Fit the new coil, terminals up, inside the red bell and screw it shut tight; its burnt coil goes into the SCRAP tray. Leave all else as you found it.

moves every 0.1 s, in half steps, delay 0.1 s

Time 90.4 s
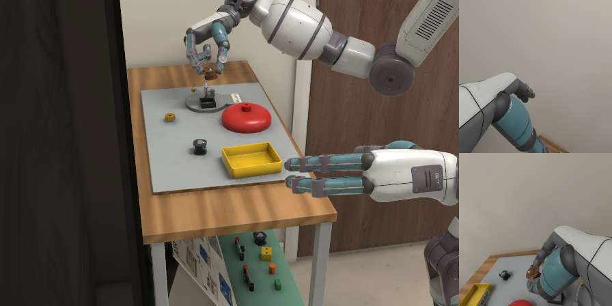C530 R488638589513560421401500483011t521536653i524580654m509555580e609650615 L536610430437533570577516562119t521513652i530370654m506370654e689650434

R536502403510500501500e533520459
R534504402510500503500e532518456
R534504404510502503500e533514485
R534502404510502501500e532508507
R536504405510500501500e526506500
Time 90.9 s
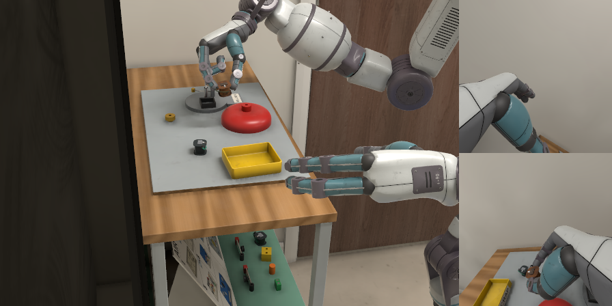C530 R497638563511568427401500485012t522536653i524580654m509556579e618655606 L536609430437533570577516562119t521513652i530370654m506370654e689650434

R534502402510500503500e519502510
R534504402510502503500e514502501
R534506404510502501500e511506483
R534508406510502501500e502500496
R531516412510500501500e500500496
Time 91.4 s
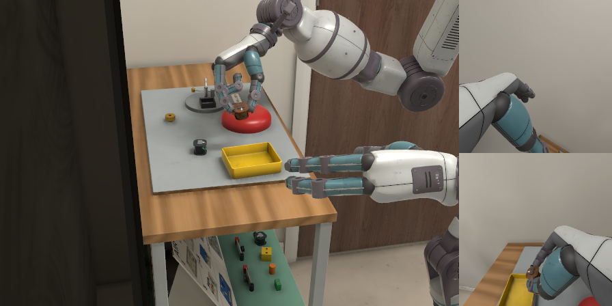C530 R506640537509575435401500487012t522536653i524580654m509556579e623656605 L536610430437533570577516562119t521513652i530370654m506370654e689650434

R523532436510500501500e509506485
R513540459510502503500
R508540481508502503500t501508498i501492498
R503530492506500500500t500505499i500496499
R500516500t500504499i500497499m500500501
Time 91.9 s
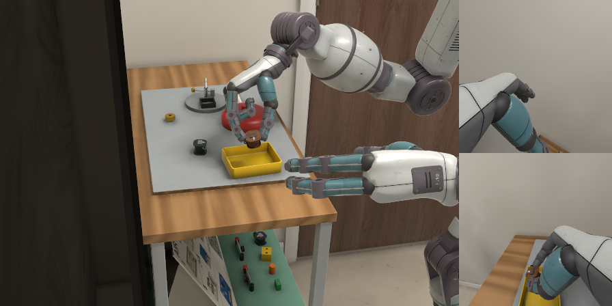C530 R512649521507581442401500488012t522536653i523580654m509556579e625657602 L536610430437533570577516562119t521513652i530370654m506370654e689650434

R500506502
Rm500500502
R500500500
R500502500
R500516500
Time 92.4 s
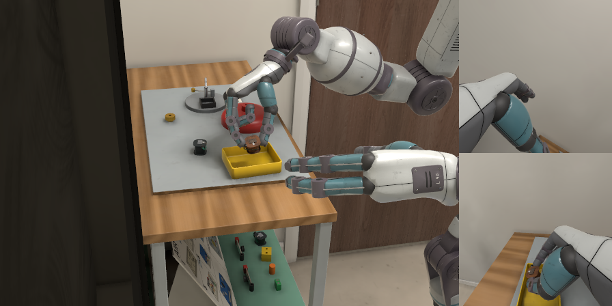C530 R512651522507582443401500488012t522536653i523581654m509556581e626657603 L536609430437533570577516562119t521513652i530370654m506370654e689650434

R502530502
R502534502
R500530502
R500522500e507498513
R500514500e502496522
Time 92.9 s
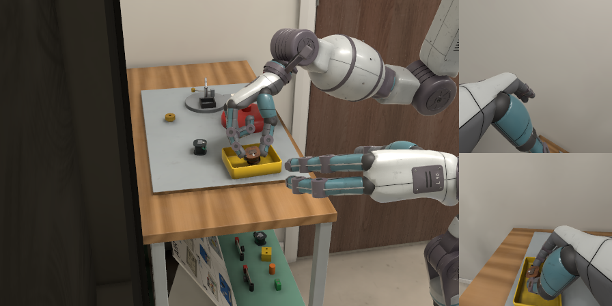C530 R512658522508582443401500487012t522536653i523581654m509556581e629658603 L536609430437533570577516562119t521513652i530370654m506370654e689650434

R500508502e499498516
R500504502500502500500e502500506
R500500500
hold
Rt500502500
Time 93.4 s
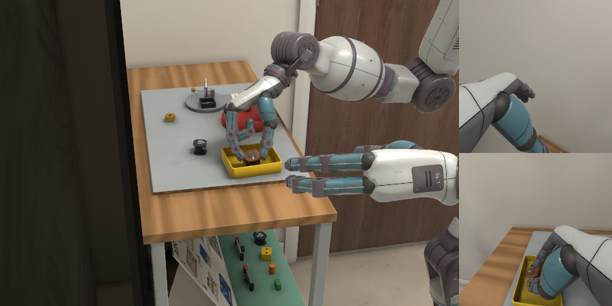C530 R512659522507582443401500488012t522536653i523581654m509556581e629657606 L536609430437533570577516562119t521513652i530370654m506370654e689650434

Rt500501500i500499500
R500500500500498500500t500499500i500501500
hold
R500498500t500499500i500501500
Ri500501500
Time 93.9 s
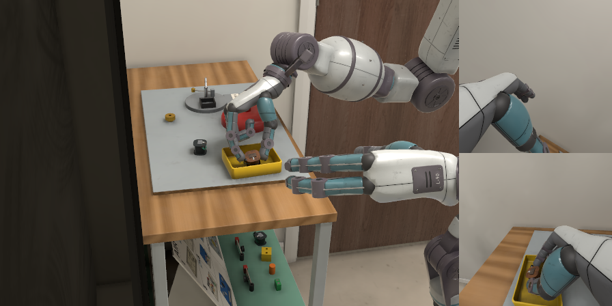C530 R512659522507582443401500487015t521534653i523582654m509556581e628657607 L536609430437533570577516562119t521513652i530370654m506370654e689650434

R500496500500498500500t500497500i499503500
R500484500t500493500i499507500m500500502
R498464502t500489500i499510500m500499507
R496444506t500488500i499512500m500500507
R491434513498502500500t500489500i499511500m500500507
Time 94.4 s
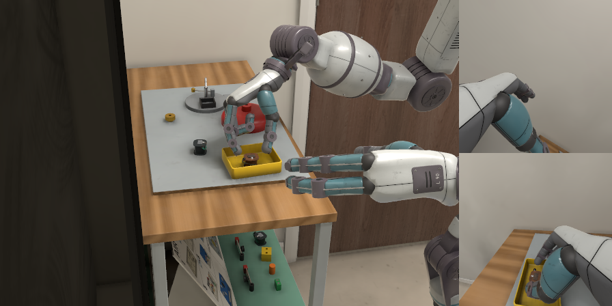C530 R512654522508582443401500487027t521525653i522591654m509555585e626657607 L536609430437533570577516562119t521513652i530370654m506370654e689650434

R475446534492506499500m500499505
R459468557486508499500t500496500i500503500m500499504
R446490576482510499500
R441504586480510500500
R439510587480512500500e505496518
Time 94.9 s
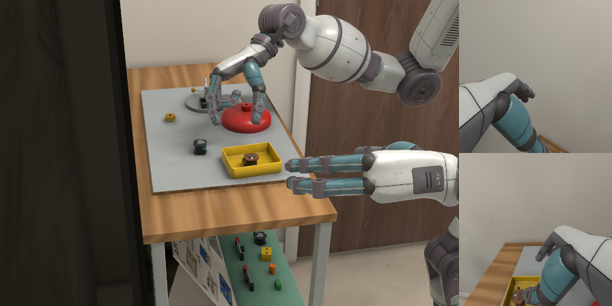C530 R502644535504575434400500493040t521516653i521600654m509554592e621655611 L536610430437533570577516562119t521513652i530370654m506370654e689650434

R439512583480514500500e501498510
R444520572480514500500e500500504
R451532560482512499500e502502498
R463542535484510499500
R477548508488508501500
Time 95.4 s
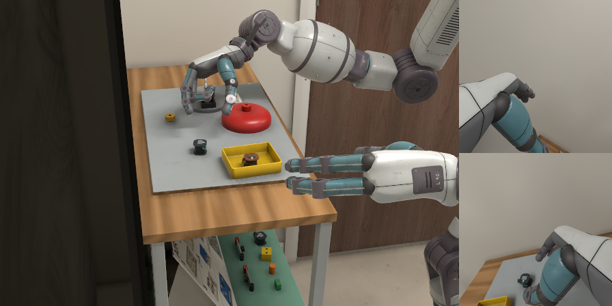C530 R487649554497562422400500504040t521516653i521600654m509554592e621654614 L536609430437533570577516562119t521513652i530370654m506370654e689650434

R491546491492506501500
R499532488496504500500
R501516492
R500506498500502500500
R500502500
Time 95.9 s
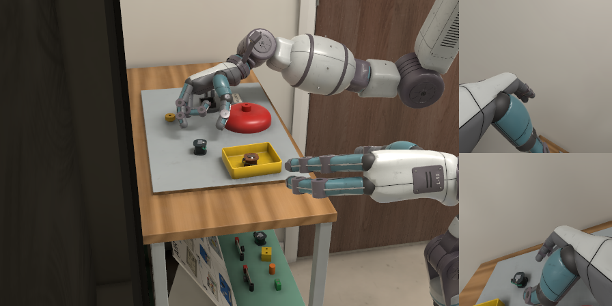C530 R485657553494557418400500507040t521516653i521600654m509554592e624656610 L536609430437533570577516562119t521513652i530370654m506370654e689650434

hold
Rt500503500i500498500
R501504490t500506500i500495500
R502508480
R502510470t500504500i500495500
